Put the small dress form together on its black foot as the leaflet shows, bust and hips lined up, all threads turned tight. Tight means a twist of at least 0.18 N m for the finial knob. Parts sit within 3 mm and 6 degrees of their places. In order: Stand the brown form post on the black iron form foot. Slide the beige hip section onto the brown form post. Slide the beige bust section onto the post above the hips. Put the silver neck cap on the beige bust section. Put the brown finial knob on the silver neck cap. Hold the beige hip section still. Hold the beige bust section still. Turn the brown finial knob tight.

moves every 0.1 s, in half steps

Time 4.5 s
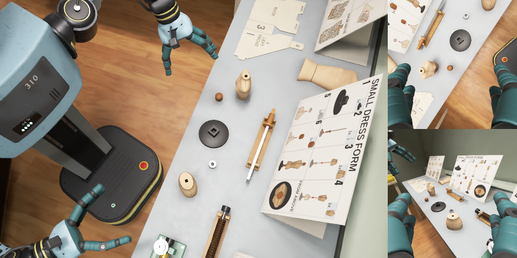C566 R442672274584512553551512415112t519434631i519566631m481566631r481434631e333703267 L487665375530592476405527484112t519566631i519434631m481434631r481566631e438627456

R498500500 L498498500t500499500i500501500m500501500r500499500
L502502498502502502500t500488500i500512500m500512500r500488500
L508506494502506504500
L521518485506512508500t500489500i500511500m500511500r500489500
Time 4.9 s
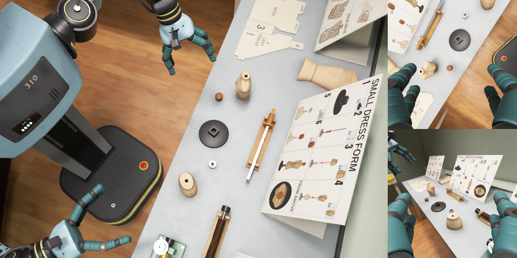C566 R442672274584512553551513415112t519434631i519566631m481566631r481434631e333703267 L488666374528593476404526486096t519555631i519444631m481444631r481556631e440627455

R498498500 L538528474511520511500t500489500i500511500m500511500r500489500
L558544462515528517500t500489500i500511500m500511500r500489500
L577558449517534521500t500489500i500511500m500511500r500489500
L590570440517538523500t500489500i500511500m500511500r500489500
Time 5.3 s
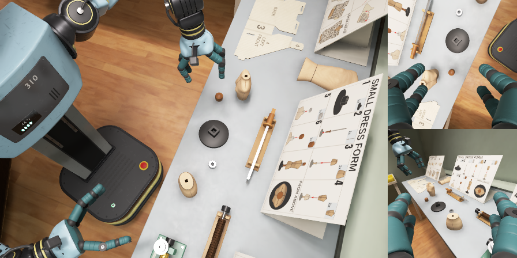C566 R442672274584512552551513415112t519434631i519566631m481566631r481434631e333703267 L499673368514597481401515505072t519543631i519455631m481455631r481545631e457636448

L596578436515538523500t500489500i500511500m500511500r500489500
L596582434509534517500t500499500i500506500m500506500r500494500
L594582432501526510500t500490498i500515498m500515498r500485498
L594580432498522504500t500497500i500505500m500505500r500495500
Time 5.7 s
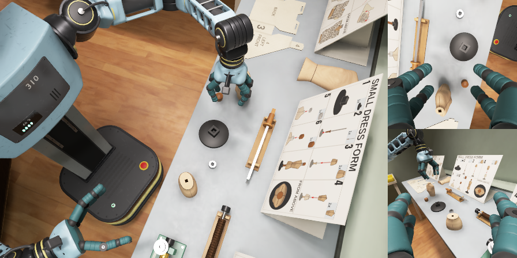C566 R442672274584512552551513415112t519434631i519566631m481566631r481434631e333703267 L516688356499599483403503524052t519534631i519466631m481466631r481534631e474655428

L596580432502518498500t500494499i500508499m500508499r500492499
L596578434510518495500t500501500i500499500m500499500r500501500
R498500500 L596578432518516493500t500501500
L588572436522516493500
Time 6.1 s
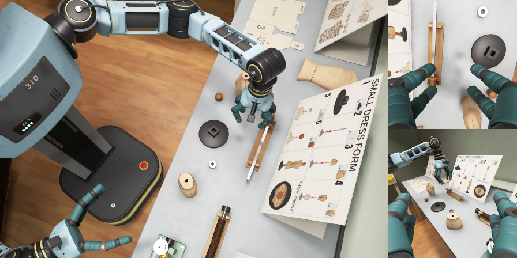C566 R442672274584512552551513415112t519434631i519566631m481566631r481434631e333703267 L533702345496599489406500534048t519533631i519468631m481468631r481532631e481661408

L575566445521514491500
L554556461517512491500
L533550478511508491500
L517542491
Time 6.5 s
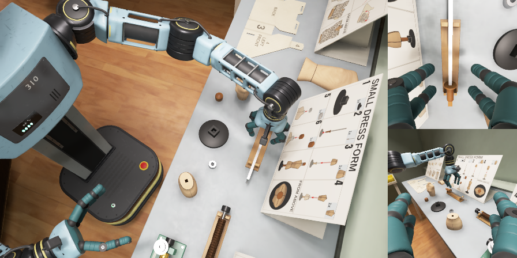C566 R442672274584512552551513415112t519434631i519566631m481566631r481434631e333703268 L542712338498600499409499541049t519533631i519468631m481468631r481532631e483660388

L508538498
L502526502
hold
hold
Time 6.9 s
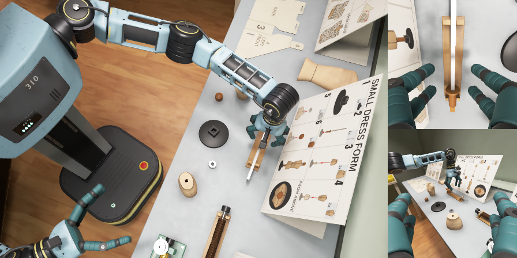C566 R442672274584512553551513415112t519434631i519566631m481566631r481434631e333703268 L542717338500600500409500541049t519533631i519468631m481468631r481532631e483662387

L498498500
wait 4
L496498502
hold
hold
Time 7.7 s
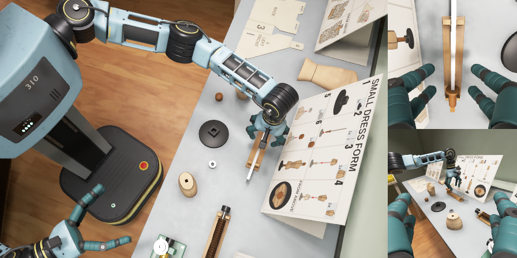C566 R442672274584512553551513415112t519434631i519566631m481566631r481434631e333703268 L542717338500600499409500541049t519533631i519468631m481468631r481532631e483662387

L496498500
hold
hold
L498508502502500500500t500495500i500505500m500505500r500495500
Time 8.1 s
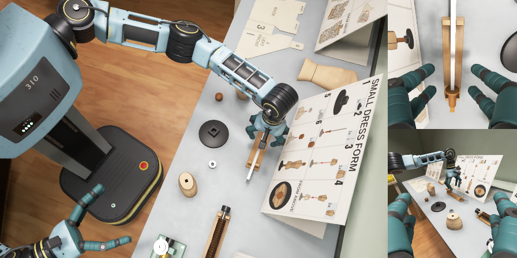C566 R442672274584512553551513415112t519434631i519566631m481566631r481434631e333703268 L542717338500600500409500541049t519533631i519468631m481468631r481532631e483662387

L498518502
L498532502t500495500
L496540502t500495500i500505500m500505500r500495500
L496542502t500495500i500504500m500504500r500496500
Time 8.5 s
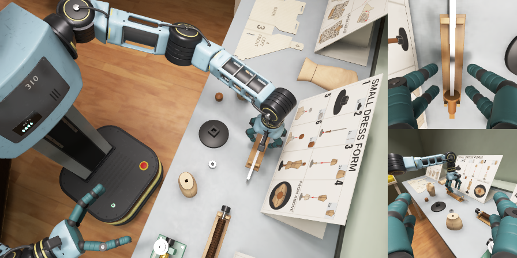C566 R442672274584512553551513415112t519434631i519566631m481566631r481434631e333703268 L542722339500600501409500541038t519527631i519473631m481473631r481527631e482663386

L498538502500498500500t500495500i500504500m500504500r500496500
L498534502t500495500i500504500m500504500r500496500
L498532500t500496500i500504500m500504500r500496500
L496526500t500496500i500504500m500504500r500496500
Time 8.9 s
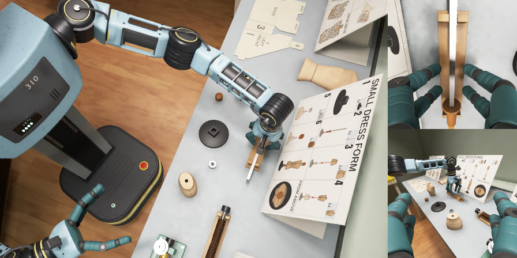C566 R442672274584512553551513415112t519434631i519566631m481566631r481434631e333703268 L542729339500600501408499540028t519521631i519478631m481478631r481522631e481665384

L498518500t500496500i500504500m500504500r500496500
Lt500496500i500504500m500504500r500496500
Lt500496500i500504500m500504500r500496500
Lt500496500i500504500m500504500r500496500
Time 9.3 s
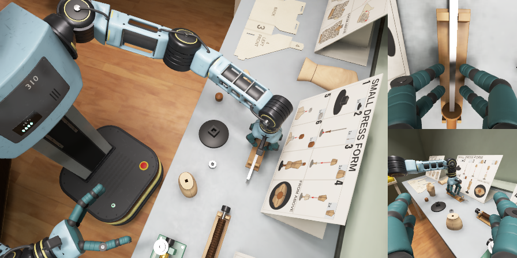C566 R442672274584512553551513415112t519434631i519566631m481566631r481434631e333703268 L542731339500600501408500540019t519517631i519482631m481482631r481518631e481666384

Lt500496500i500504500m500504500r500496500
Lt500496500i500504500m500504500r500496500
Lt500496500i500499500m500499500r500501500
Lt500496500
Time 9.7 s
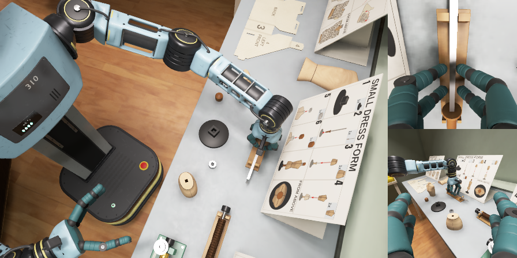C566 R442672274584512553551513415112t519434631i519566631m481566631r481434631e333703268 L542731339500600501408500540011t519512631i519485631m481485631r481515631e481666384

Lt500496500
Lt500495500
Lt500499500i500501500m500501500r500499500
Lt500497498i500508498m500508498r500492498
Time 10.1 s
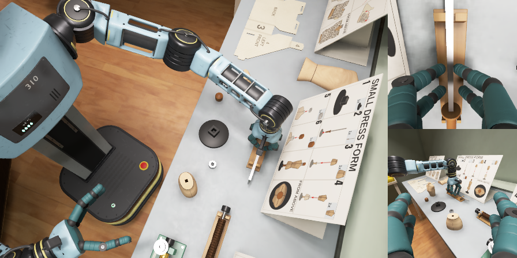C566 R442672274584512553551513415112t519434631i519566631m481566631r481434631e333703268 L542731339500600501408500540009t519509631i519483631m481483631r481517631e481666384

Lt500492495i500516494m500516494r500484494
Lt500486492i500523489m500523489r500477489
Lt500486493m500519491
Lr500484492
Li500519491
hold
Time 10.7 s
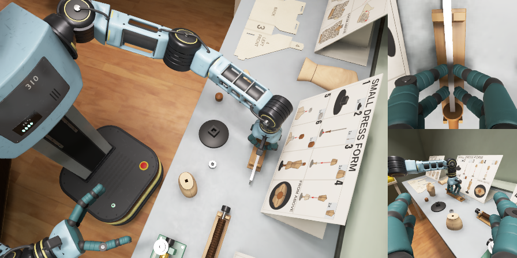C566 R442672274584512553551513415112t519434631i519566631m481566631r481434631e333703268 L542731339500600500408500540002t519507629i519488629m481490629r481509628e481666384

Lt500488494
L496496502
L496486502
L496474502
L498460502
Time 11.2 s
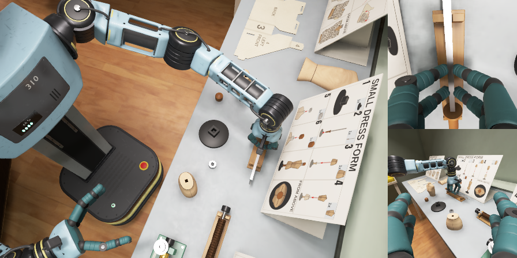C566 R442672274584512553551513415112t519434631i519566631m481566631r481434631e333703268 L542728339500600500408500540002t519507629i519488629m481490629r481509628e481666385

L496448500498500502500
L490438499488494507500
L482432497477486511500
L472420496461476518500
